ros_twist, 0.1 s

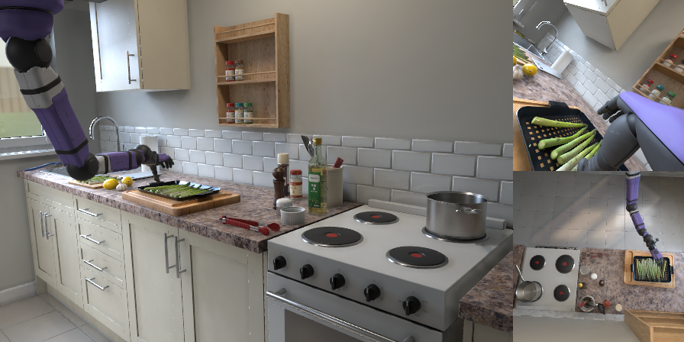R 605 323 1037, 45 30 -84, 71 46 54, 80, tips 15 0 122, 21 95 122, 4 95 123, -12 95 120, -28 94 102. Base. Camera -431 -1297 1345, 70 69 -16, 70 -71 -2

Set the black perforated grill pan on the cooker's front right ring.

twist: {linear: {x: 0.000, y: -0.006, z: -0.041}, angular: {x: 0.00, y: 0.00, z: 0.00}}
gripper: {position: 0.080}
thumb: {thumb_x: 0.000, thumb_y: 0.000, thumb_z: 0.000}
index: {index_x: 0.000, index_y: 0.000, index_z: 0.000}
middle: {middle_x: 0.000, middle_y: 0.000, middle_z: 0.000}
ring: {ring_x: 0.000, ring_y: 0.000, ring_z: 0.000}
little: {little_x: 0.000, little_y: 0.000, little_z: 0.000}
cmd_vel: {linear: {x: 0.000, y: 0.000}, angular: {z: 0.00}}
